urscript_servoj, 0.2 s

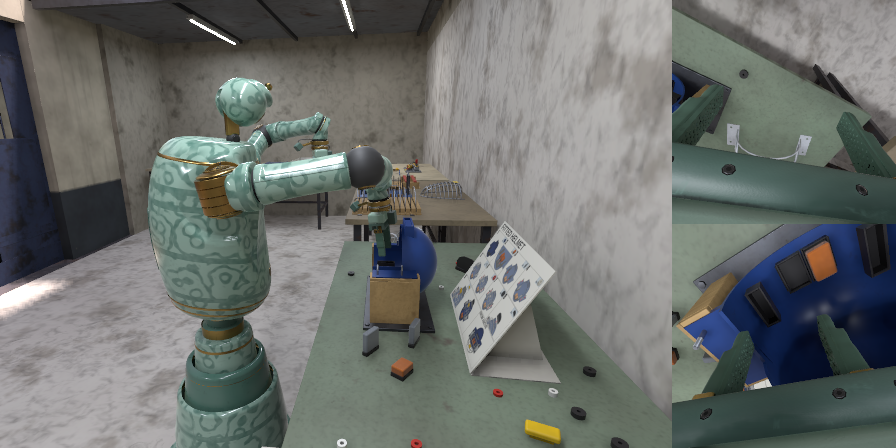R joints 109 15 -107 93 -115 90 -99, 502 -38 959, 13 -4 -99, 49 87 3, 62. L joints 162 72 -132 125 155 -118 88, 354 338 1115, 0 0 -100, 0 100 0, 110. Torso joints 306. Base. Camera 195 -1097 1327, 14 96 -26, 99 -15 -2
servoj([1.9033, 0.2601, -1.8698, 1.6294, -2.0040, 1.5708, -1.7301]) # right
rq_move(111) # right
servoj([2.8230, 1.2565, -2.3107, 2.1880, 2.6974, -2.0634, 1.5317]) # left
rq_move(0) # left
set_torso([0.306])
set_base([0.000, 0.000, 0.0000])

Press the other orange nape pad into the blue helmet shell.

servoj([1.9388, 0.4354, -1.8717, 1.7802, -2.0031, 1.6043, -1.7198]) # right
rq_move(92) # right
servoj([2.8220, 1.2558, -2.3106, 2.1891, 2.6957, -2.0625, 1.5324]) # left
